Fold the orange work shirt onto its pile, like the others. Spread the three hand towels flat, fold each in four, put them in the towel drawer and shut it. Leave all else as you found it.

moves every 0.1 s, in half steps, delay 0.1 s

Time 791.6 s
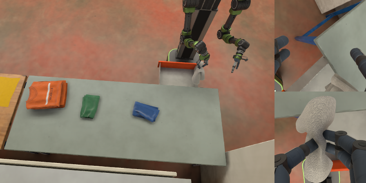C566 R660890484498595468400500506005t500490642i512512646m488512646e632892568 L737891481497582443438454436100t500559646i512442647m488442646e736901595

hold
R501500503
hold
hold
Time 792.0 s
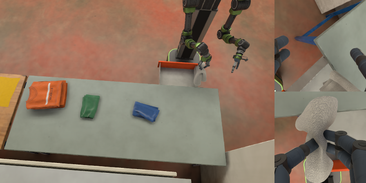C566 R662891483498595469400500507005t500490642i512512646m488512646e633892569 L737891481497582443438453437100t500559646i512442647m488442646e736901595

hold
hold
hold
R498498504
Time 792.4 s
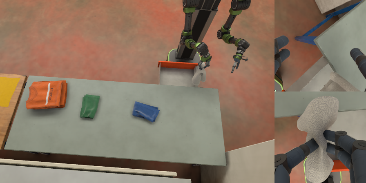C566 R662891483498595469400500507005t500490642i512512646m488512646e633892569 L737891481497582443438453437100t500559646i512442647m488442646e736901595

hold
hold
hold
R499500502 L499500502
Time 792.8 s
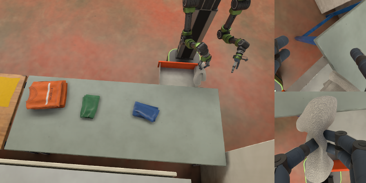C566 R662891484498595469400500507005t500490642i512512646m488512646e633892569 L737891481497582443438453437100t500559646i512442647m488442646e736901595

R499508502e500508496 L499508502e501510498
R499524502e500524496 L499524502e501526498
R499542502e499540497 L498542504e500542500
R499556502e499550502 L499556502e500550504
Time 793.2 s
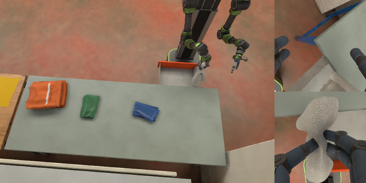C566 R662894484498595469400500507005t500490642i512512646m488512646e633895569 L737894481497582443438453437100t500559646i512442647m488442646e736904595

R499560502e499552502 L499560502e500552504
R499556502e500552500 L501556503e499552502
R499550502500498500500e499550497 L500550504e500552500
R499548502e499550497 L501550503e500550500
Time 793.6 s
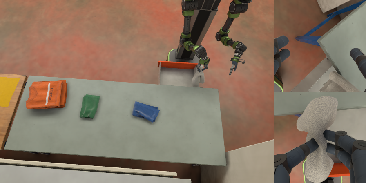C566 R662905484498595469400500507005t500490642i512512646m488512646e632905569 L737905481497582443438453437100t500559646i512442647m488442646e736914596

R499546502e500548496 L499548502e501550498
R499538502e501546494 L499540502e502550492
R501524503e503536490 L499524502e501540489
hold
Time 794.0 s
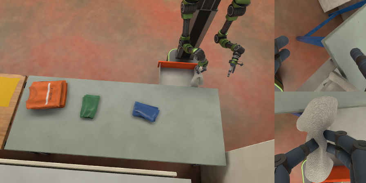C566 R662913483498595469400500506005t500490642i512512646m488512646e633913569 L737913481497582443438453437100t500559646i512442647m488442646e736922595

hold
hold
R498500504
hold
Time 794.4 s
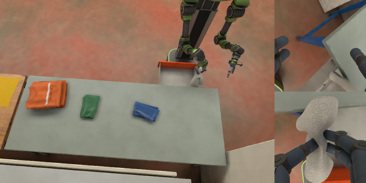C566 R662913484498595469400500506005t500490642i512512646m488512646e633914568 L737913481497582443438453437100t500559646i512442647m488442646e736923595

hold
hold
hold
hold
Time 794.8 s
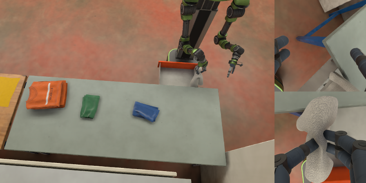C566 R662914484498595469400500506005t500490642i512512646m488512646e633914568 L737914481497582443438454437100t500559646i512442647m488442646e736923595

hold
hold
hold
hold
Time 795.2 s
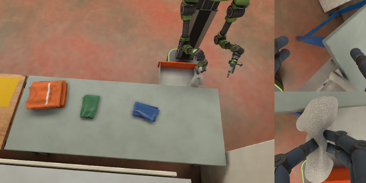C566 R662914484498595469400500506005t500490642i512512646m488512646e633914568 L737914481497582443438453437100t500559646i512442647m488442646e736923595

hold
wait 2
R492498502
R483500502
R472502505500500500500
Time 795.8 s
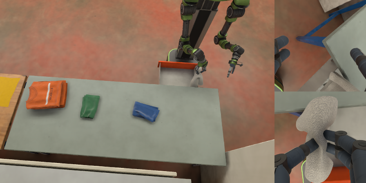C566 R661914484498595469400500506005t500490642i512512646m488512646e632914568 L737914481497582443438453437100t500559646i512442647m488442646e736923595

R466506504
R469514503
R477524501
R495532497
